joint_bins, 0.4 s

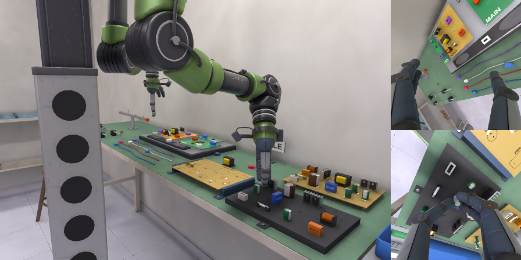R joints -11 -13 93 -26 -107 -40, 336 -221 85, 8 0 -100, 63 77 6, 5, tips 0 -12 145, 12 10 147, -12 12 147. L joints 52 -15 118 0 -110 1, 295 491 222, 33 43 -84, -52 -66 -55, 126, tips 0 75 145, 12 -74 147, -12 -74 147. Torso joints 839. Base. Camera -141 -709 342, 47 86 -19, 88 -47 1

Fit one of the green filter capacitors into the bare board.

107 125 132 177 113 207 0 128 128 128 128 128 128 128 128 128 128 128 128 128 128 128 255 128 128 128 128 128 128 128 128 128 128 128 128 128
